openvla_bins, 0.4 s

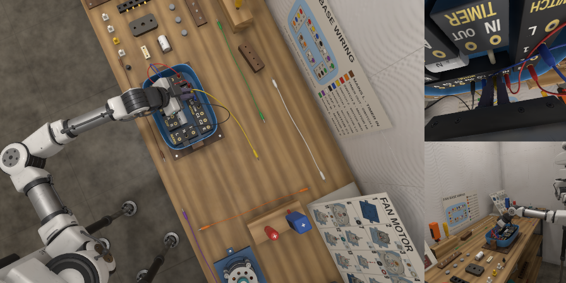R -78 -162 1024, 61 -23 76, -43 -90 8, 8. Base. Camera 1943, 0 -9 -100

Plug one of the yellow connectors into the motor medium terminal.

128 127 122 128 128 128 0 128 128 128
